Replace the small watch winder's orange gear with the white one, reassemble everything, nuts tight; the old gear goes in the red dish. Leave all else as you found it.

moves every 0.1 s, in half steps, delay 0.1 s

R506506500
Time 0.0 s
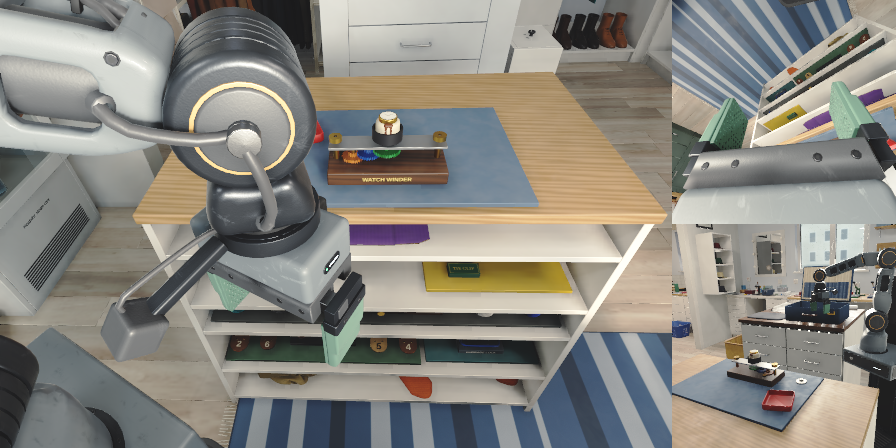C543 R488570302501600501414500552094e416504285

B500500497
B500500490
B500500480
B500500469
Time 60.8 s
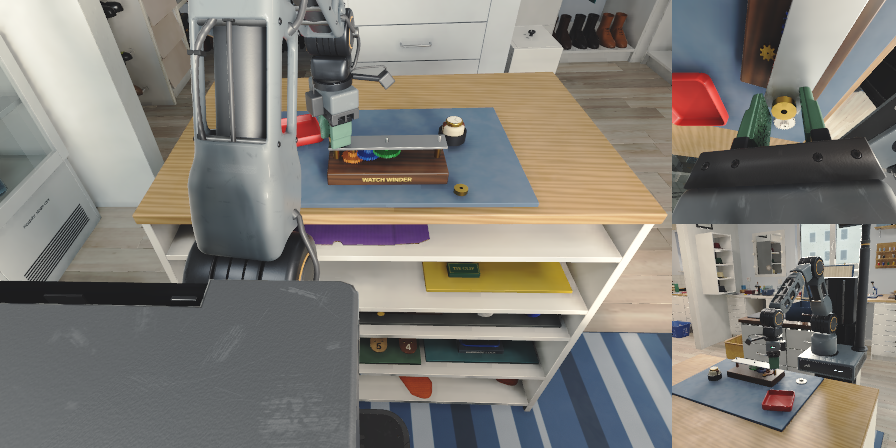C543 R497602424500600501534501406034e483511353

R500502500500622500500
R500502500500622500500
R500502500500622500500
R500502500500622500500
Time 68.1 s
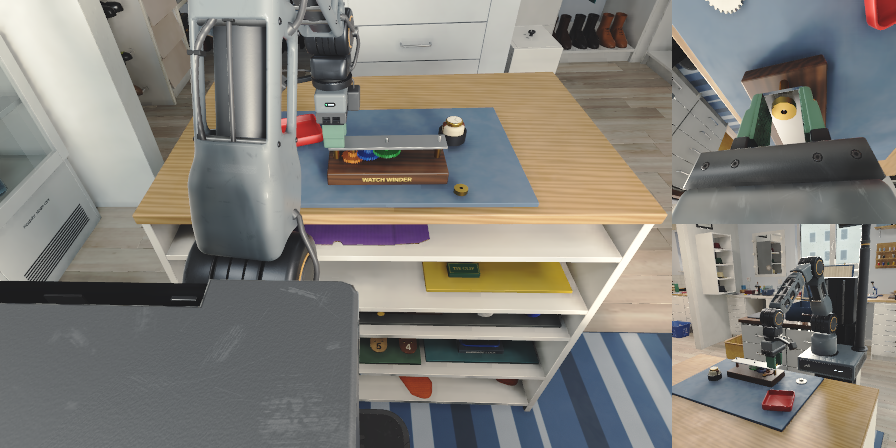C543 R497602424500600500521500598034e483511353

R500502500502572499500
R500502500500526500500
hold
R500502500500500500500
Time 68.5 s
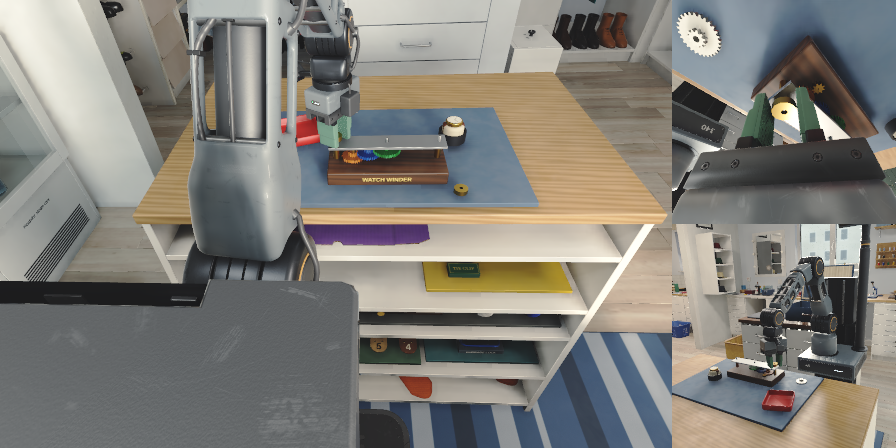C543 R497602424500600501560500580025e483511353

hold
R500502500500492500500
R500502500500450500500
R500502500500406500500
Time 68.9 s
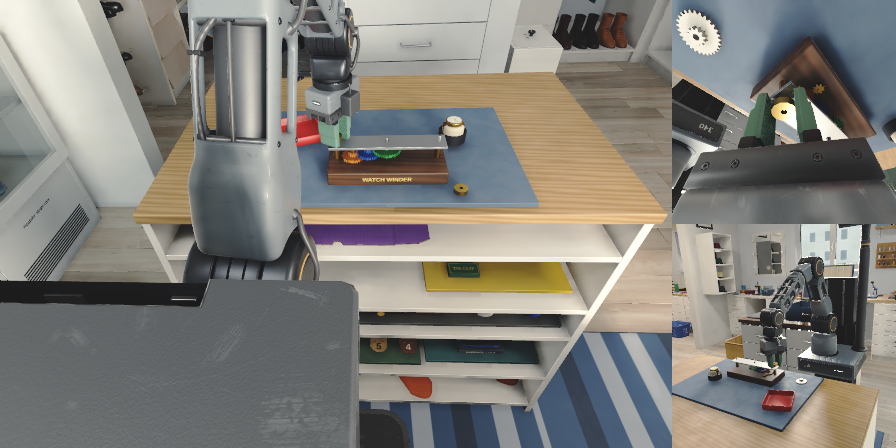C543 R497602424500600501555500584024e483511353

R500502500500384500500
R500502500500378500500
R500502500500378500500
R500502500500378500500
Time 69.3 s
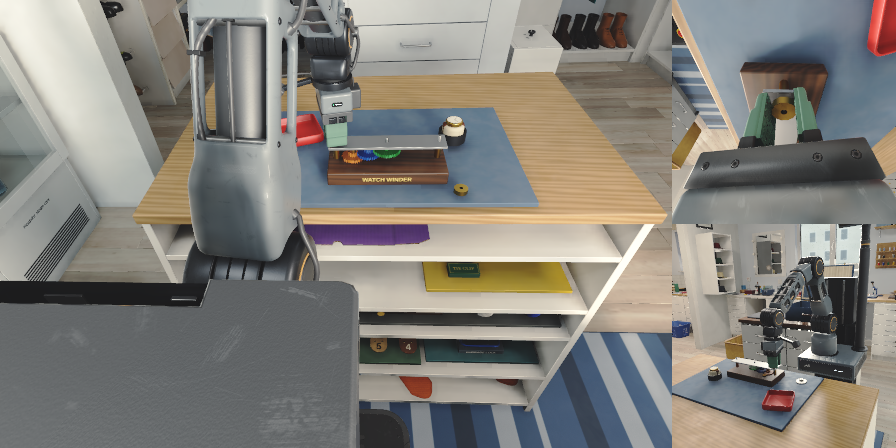C543 R497602424500600501474499596024e483511353

R500502500500378500500
R500502500500378500500
R500502500500378500500
R500502500500378500500
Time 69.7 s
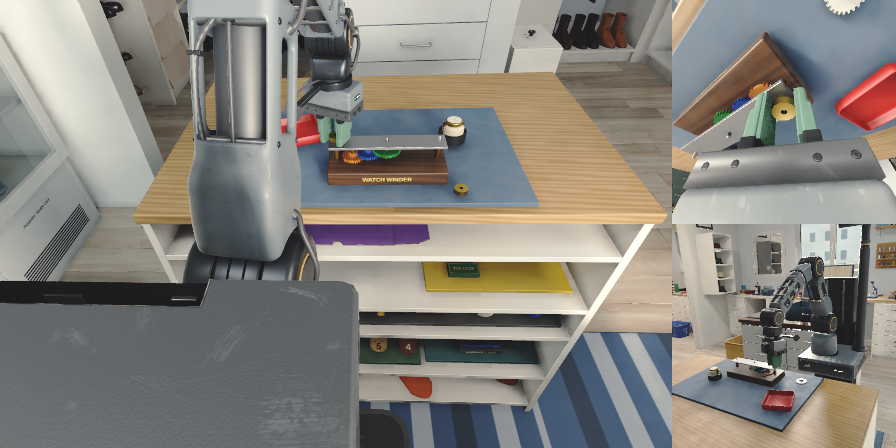C543 R497602424500600501408499540024e483511353

R500502500500378500500
R500502500500378500500
R500502500500378500500
R500502500500378500500
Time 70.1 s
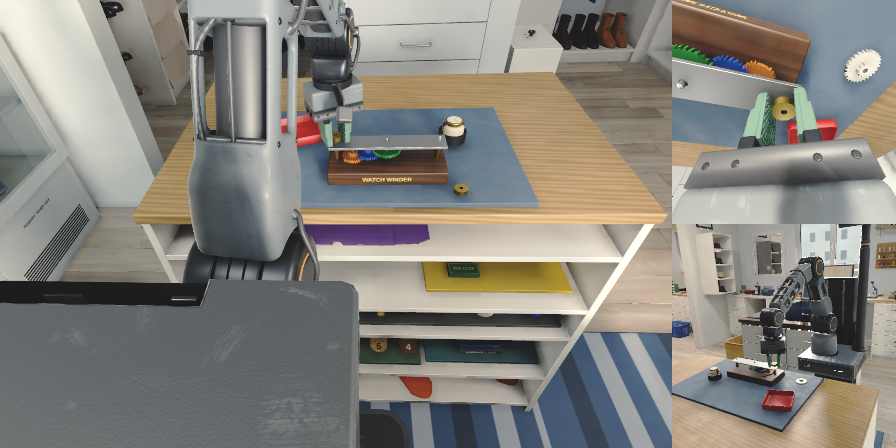C543 R497602424500600501412500453024e483511353

R500502500500378500500
R500502500500378500500
R500502500500378500500
R500502500500378500500
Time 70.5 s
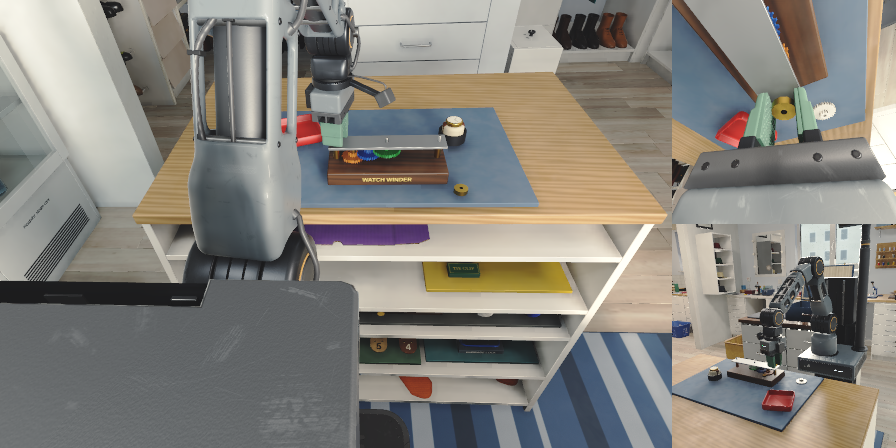C543 R497602424500600501481501402024e483511353

R500502500500376500500
R500502500500376500500
R500502500500378500500
R500502500500386500510
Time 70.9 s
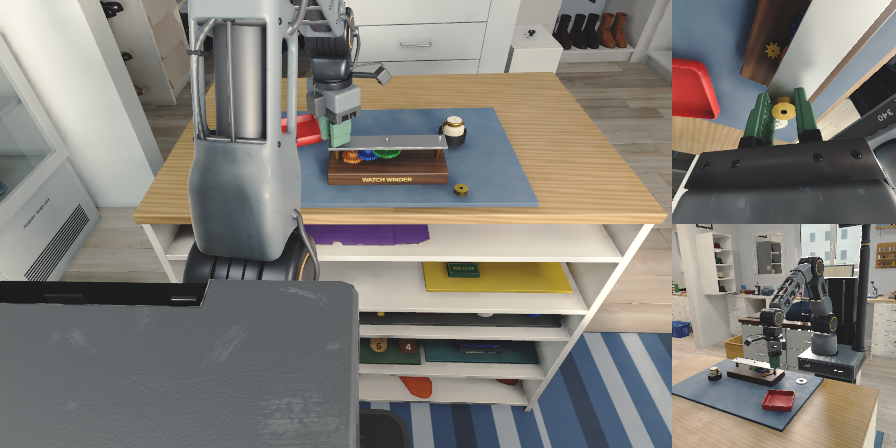C543 R497602424500600501566501424024e483511353

R500502500500428500500
R500502500500474500500
R500502500500496500500
hold
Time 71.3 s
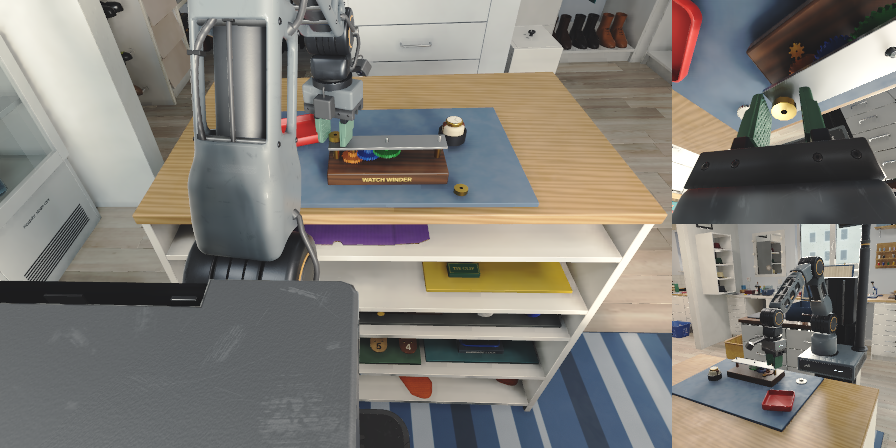C543 R497602424500600500591500459034e483511353

hold
R500502500500550500500
R500502500500600500500
R500502500500620500500
R500502500500620500500
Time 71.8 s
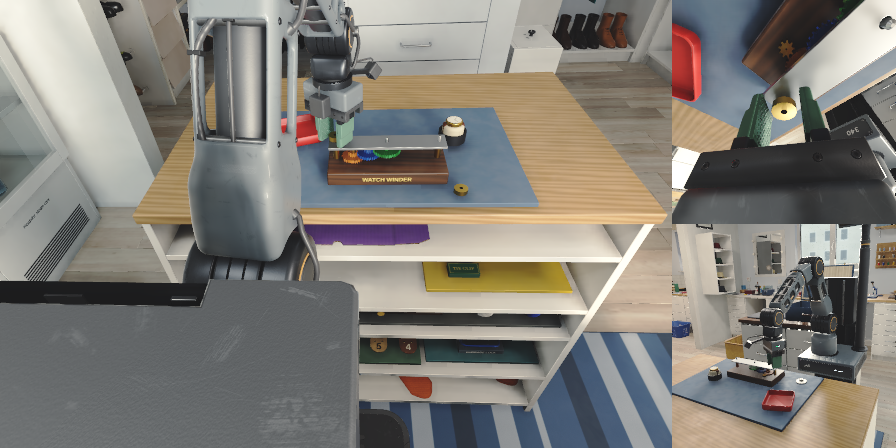C543 R497602424500600501571501430034e483511353

R500502500500622500500
R500502500500622500500
R500502500500620500500
R500502500500620500500
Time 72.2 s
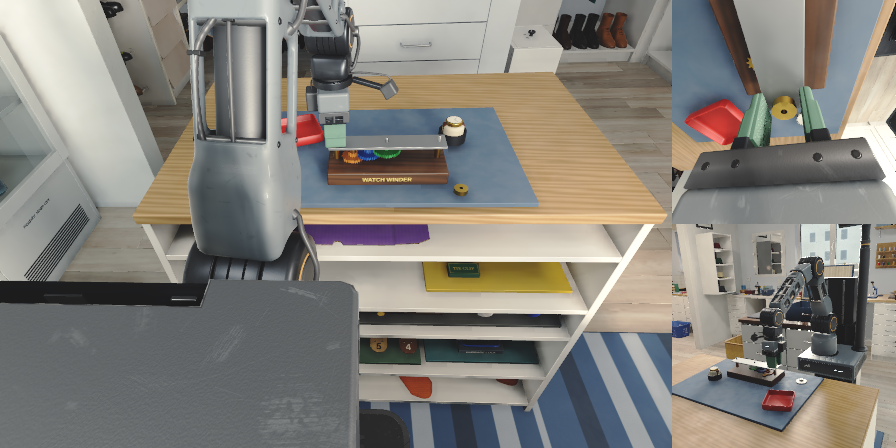C543 R497602424500600501490501400034e483511353

R500502500500622500500
R500502500500622500500
R500502500500622500500
R500502500500622500500
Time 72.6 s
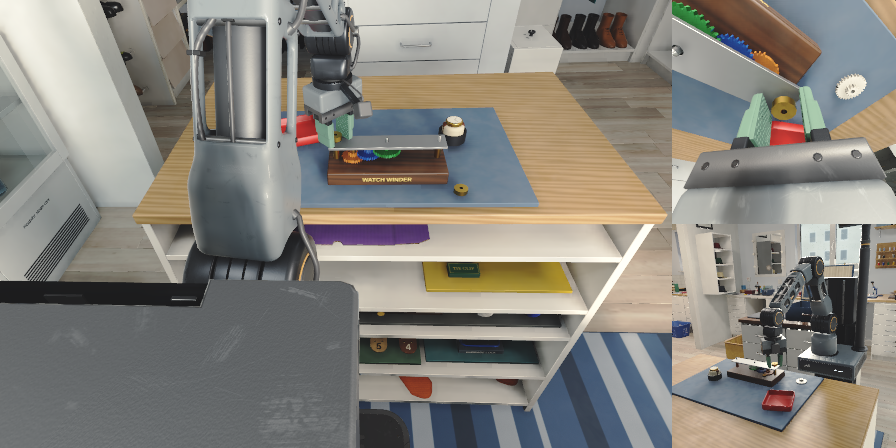C543 R497602424500600501417500445034e483511352

R500502500500622500500
R500502500500620500500
R500502500500620500500
R500504500500622500500
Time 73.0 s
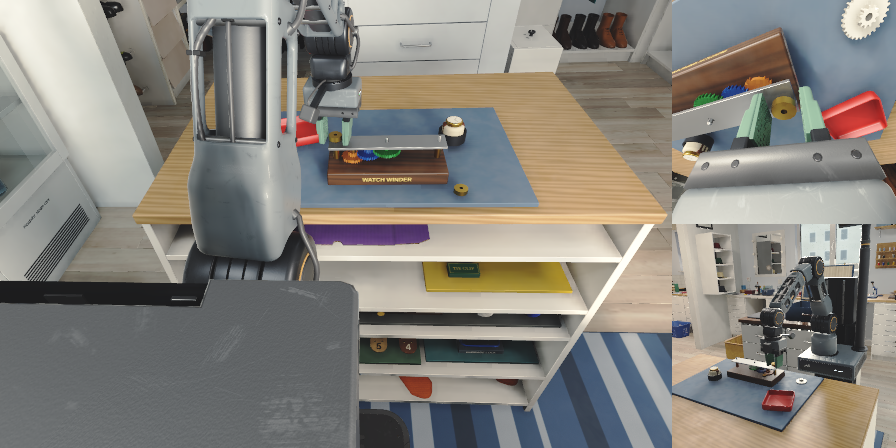C543 R497602424500600501405500530034e483511352

R500504500500622500500
R500502500500622500500
R500502500500622500500
R500502500500620500500
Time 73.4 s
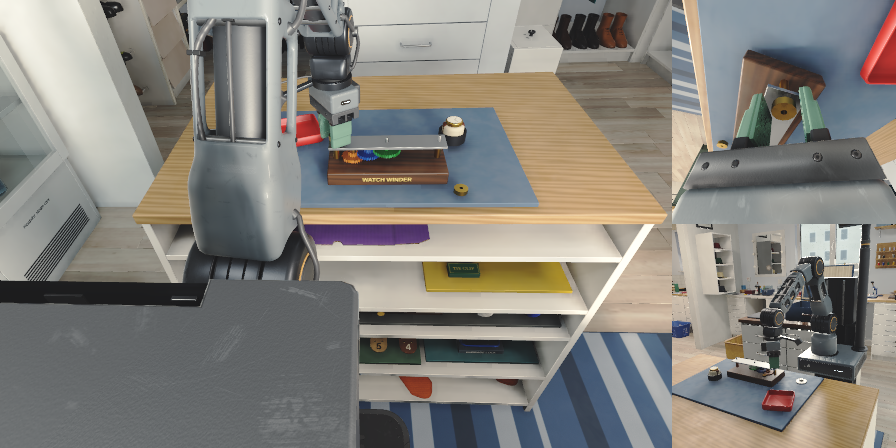C543 R497602424500600501464500593034e483511353

R500502500500620500500
R500502500500622500500
R500502500500622500500
R500502500502614499480
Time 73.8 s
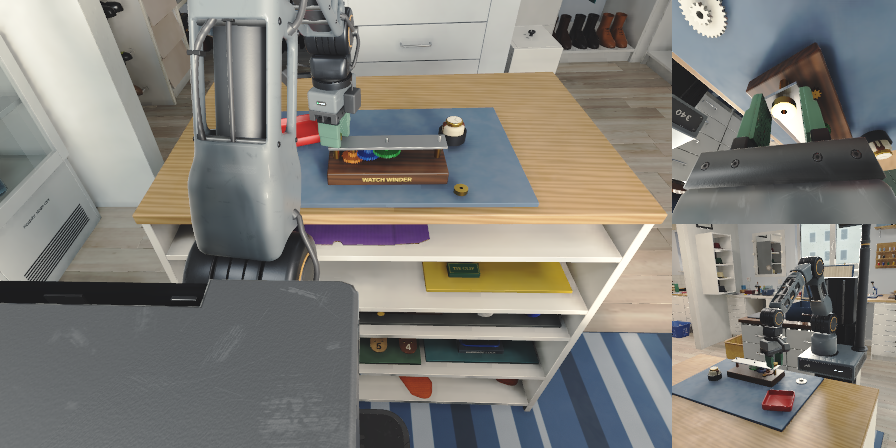C543 R497602424500600500550500587034e483511353

R500502500502572499500
R500502500500526500500
hold
R500502500500500500500
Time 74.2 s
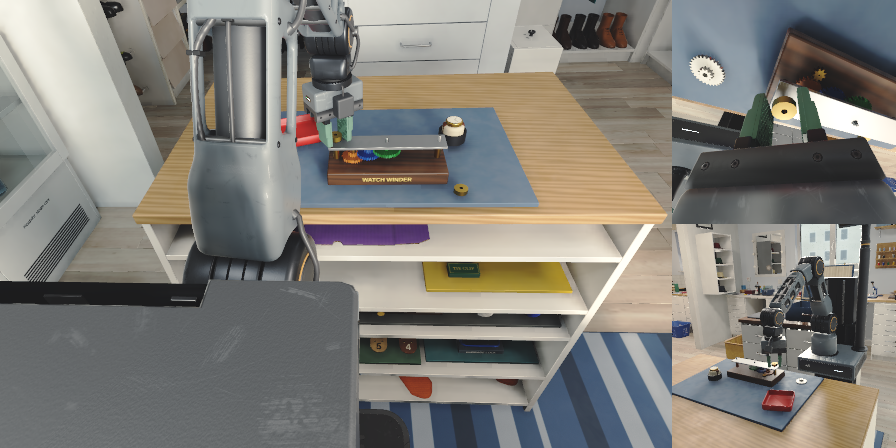C543 R497602424500600501588500548025e483511353

hold
hold
hold
R500502500500450500500
R500502500500400500500
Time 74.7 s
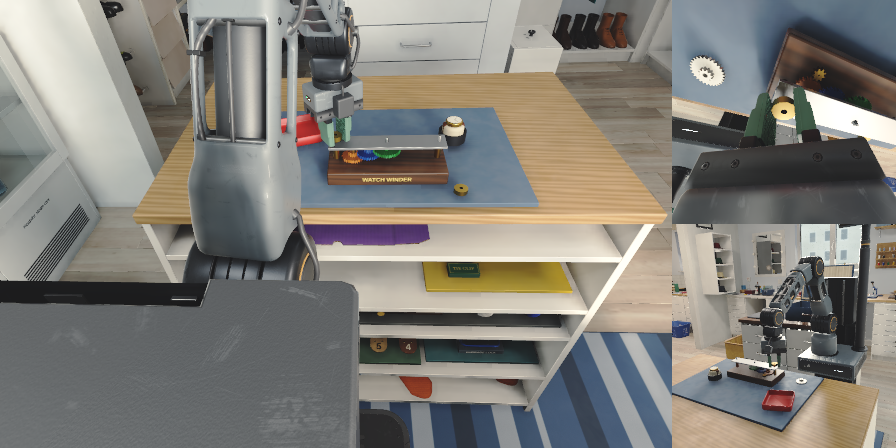C543 R497602424500600501586500551023e483511353

R500502500500380500500
R500502500500380500500
R500502500500380500500
R500502500500378500500
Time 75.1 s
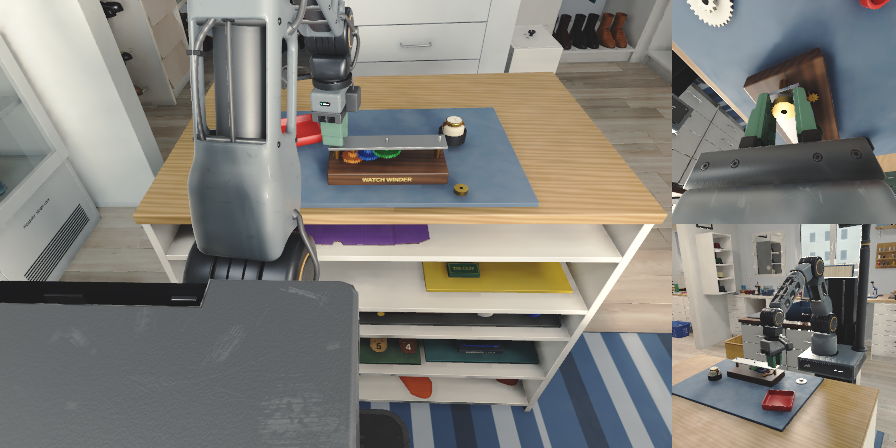C543 R497602424500600501516499599023e483511353

R500502500500378500500
R500502500500378500500
R500502500500378500500
R500502500500378500500
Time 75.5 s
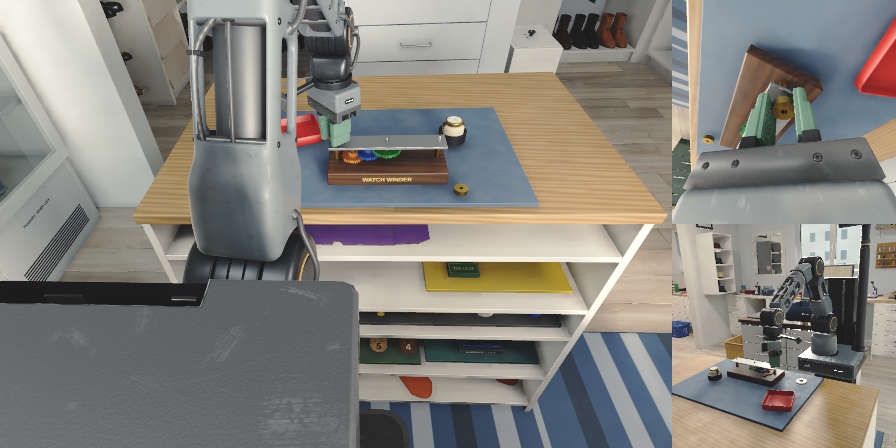C543 R497602424500600501433499574023e483511352

R500502500500380500500
R500502500500380500500
R500502500500378500500
R500502500500378500500
